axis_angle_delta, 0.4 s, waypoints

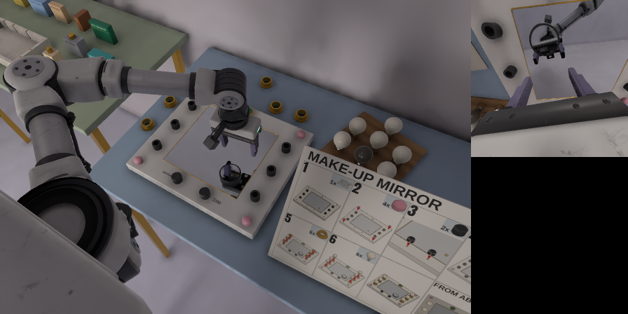R 644 25 92, 8 1 -100, -14 99 0, 72. Base. Camera 243 -260 787, 44 33 -83, 53 -85 -6

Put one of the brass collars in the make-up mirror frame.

position: 16.6 1.0 -0.2; rotation: -0.07 0.16 0.98 14.3
